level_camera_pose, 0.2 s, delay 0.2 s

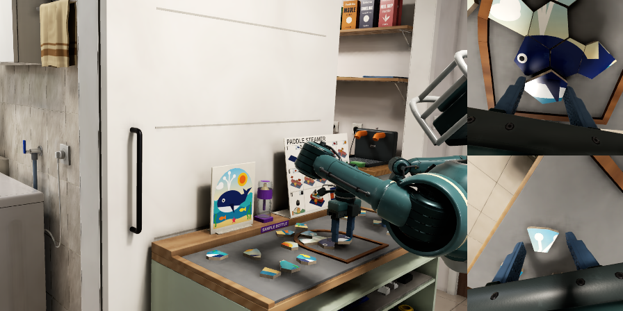R 589 470 1603, 0 100 0, -100 0 -9, 63. L 367 471 1444, 0 100 0, 80 0 60, 60. Base. Camera 520, 1 15 99, 100 -4 0
R647617651500600500400500491063 L592618611500600500580500560060 B500500500

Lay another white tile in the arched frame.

R647620651 L592620610500600500580500560055
